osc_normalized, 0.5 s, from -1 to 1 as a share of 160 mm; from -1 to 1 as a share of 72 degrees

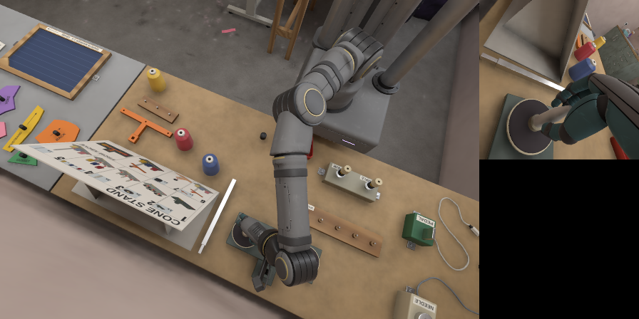R 552 -69 80, 1 0 -100, -48 -88 0, 24, tips 13 22 104, 18 59 105, 3 57 105. Base. Camera 620 -101 761, -35 -10 -93, -40 91 5

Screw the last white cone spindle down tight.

[0.000, 0.000, 0.004, 0.000, -0.003, 0.706, 0.38, 0.000, 0.000, 0.000, 0.000, 0.000, 0.000, 0.000, 0.000, 0.000, 0.000, 0.000, 0.000]
